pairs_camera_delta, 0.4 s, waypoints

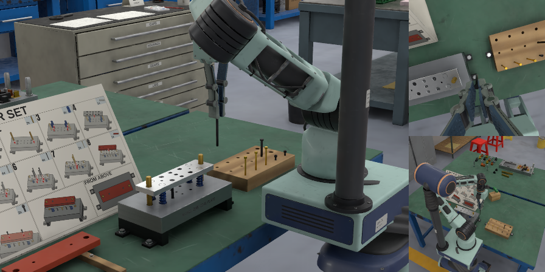R 29 -63 1580, 2 94 33, 63 -27 73, 8. Base. Camera 1484, -1 -95 -32

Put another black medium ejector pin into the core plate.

position x=-55 y=+13 z=-93 rotation rx=-0.6 ry=-0.1 rz=+0.2 grip=-8 | base forward=+0 left=+0 turn_left=+0.0
